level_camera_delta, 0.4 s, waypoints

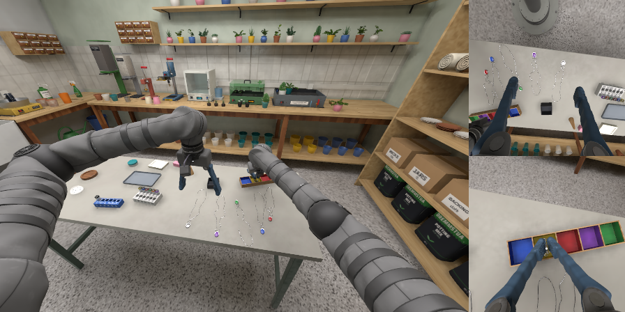R 121 578 660, 5 88 48, 98 -14 16, 3. L -125 416 406, 0 100 0, -98 0 19, 124. Camera 625, 0 56 83, 100 0 0

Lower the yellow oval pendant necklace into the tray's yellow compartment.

R500524501501500499498
